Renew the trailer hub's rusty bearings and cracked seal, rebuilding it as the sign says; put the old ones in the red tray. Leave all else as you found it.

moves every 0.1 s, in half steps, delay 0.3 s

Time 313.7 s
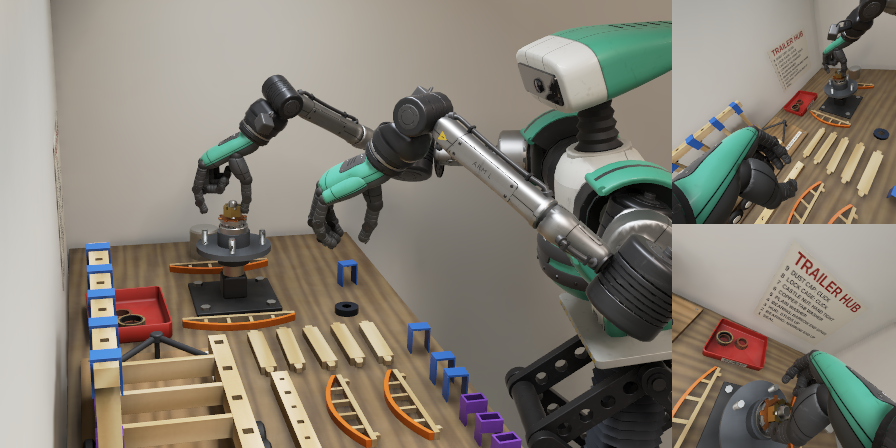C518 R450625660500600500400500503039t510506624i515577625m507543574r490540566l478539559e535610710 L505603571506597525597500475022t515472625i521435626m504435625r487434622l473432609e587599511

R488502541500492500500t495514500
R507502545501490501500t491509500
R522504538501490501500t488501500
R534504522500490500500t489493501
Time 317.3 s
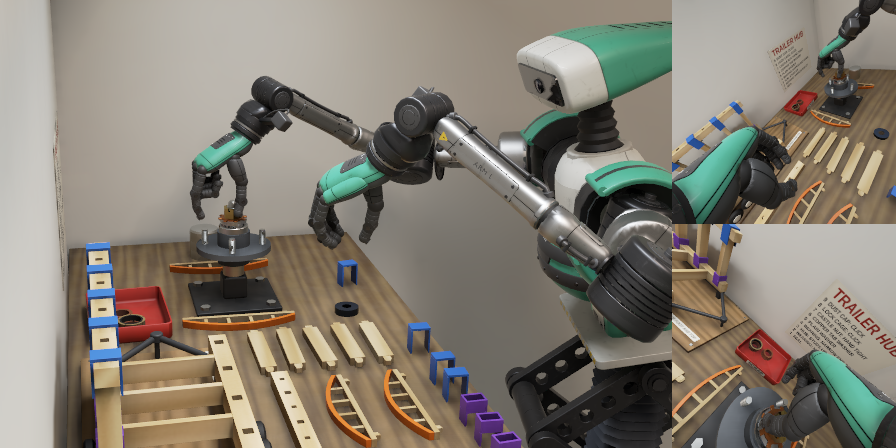C518 R448626655500600500409500459032t522513625i515577625m507543574r490540566l478539559e535611710 L505603571506597525597500475022t515472625i521435626m504435625r487434622l473432609e587599511

R508504541501490501500t489498500
R523504533501490501500t490492501
R536502515500490500500t494488502
R538502498500492500500t498487502
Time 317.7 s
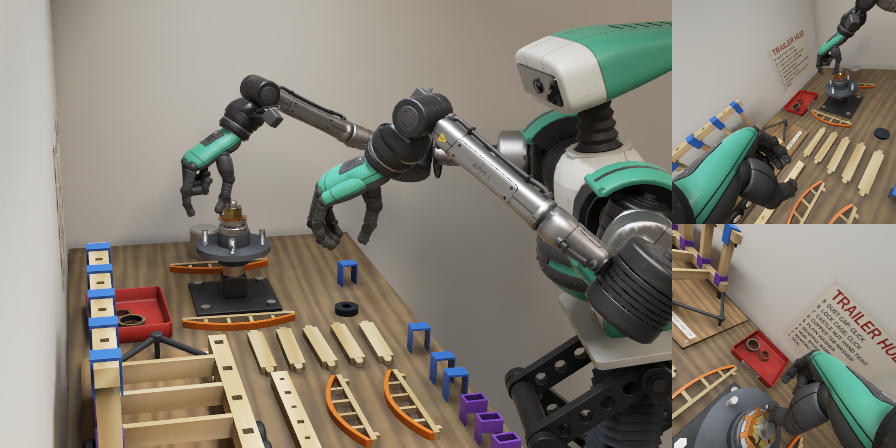C518 R444625660500600500412500453016t518529623i515577625m507543574r490540566l478539559e534609708 L505604570506597525597500475022t515472625i521435626m504435625r487434622l473432609e587599511

R535500481500492500500t501490501
R528500479500492500500t504493501
R521502498t504496500
R516504515t505499500
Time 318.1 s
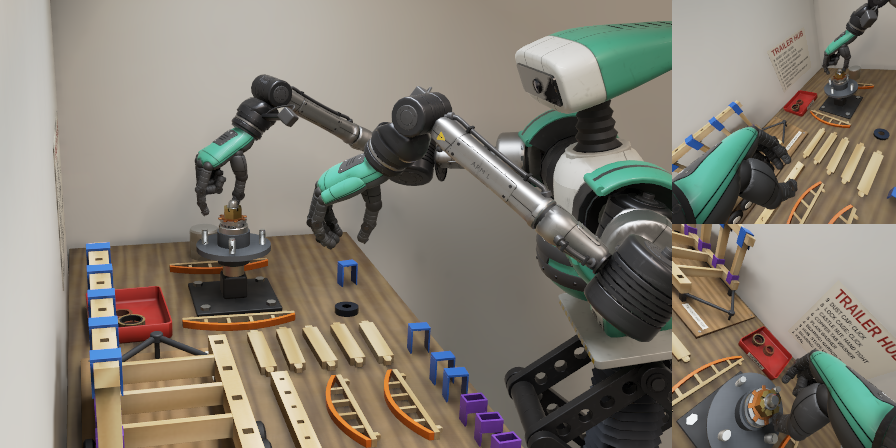C518 R451626663500600500415500448028t509517624i515577625m507543574r490540566l478539559e536612715 L505603571506597525597500475022t515472625i521435626m504435625r487434622l473432609e587599511

R509502517t503502500
R504498507t502504500
hold
hold
